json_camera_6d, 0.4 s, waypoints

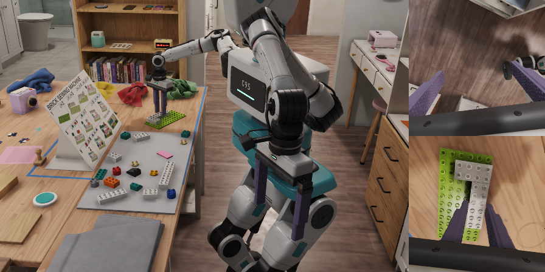R -211 -120 2047, -2 88 47, -78 -31 54, 32. L 159 173 926, -1 89 45, -45 -41 80, 128. Base. Camera 861, 1 -89 -45
{"right": {"position": [-0.211, -0.120, 2.047], "rotation": [-0.625, 0.357, -0.694, -0.780, -0.311, 0.543], "gripper": 0.032}, "left": {"position": [0.159, 0.173, 0.926], "rotation": [-0.893, 0.199, -0.404, -0.451, -0.406, 0.795], "gripper": 0.128}, "base": [0.000, 0.000, 0.000]}

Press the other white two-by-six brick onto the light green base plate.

{"right": {"position": [-0.219, -0.127, 1.981], "rotation": [-0.638, 0.351, -0.685, -0.769, -0.314, 0.556], "gripper": 0.037}, "left": {"position": [0.159, 0.173, 0.927], "rotation": [-0.893, 0.199, -0.404, -0.451, -0.406, 0.795], "gripper": 0.128}, "base": [0.000, 0.000, 0.000]}
